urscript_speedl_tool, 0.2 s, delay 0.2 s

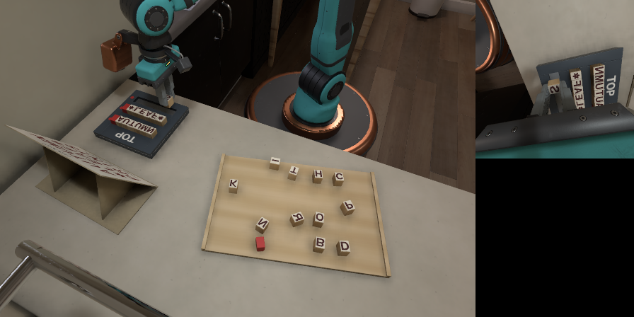R -173 515 596, 0 100 0, -41 0 -91, 21. Camera 1363, 1 79 61, 100 -2 0

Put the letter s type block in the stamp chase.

speedl(in_tool([0.001, 0.003, 0.047, 0.00, 0.00, 0.00]), a=5)
rq_move(254)
